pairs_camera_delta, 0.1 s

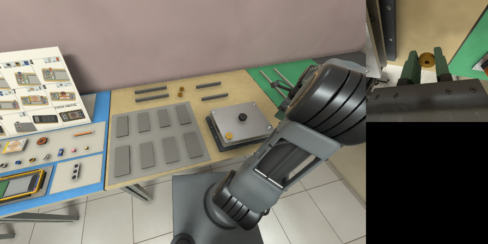R 433 -33 616, 0 58 81, 77 -52 37, 26. Base. Head -4 54. Camera 548, 0 -58 -81

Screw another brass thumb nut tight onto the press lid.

position x=-22 y=-20 z=-7 rotation rx=+0.0 ry=-13.5 rz=-18.0 grip=-6 | base forward=+0 left=+0 turn_left=+0.0
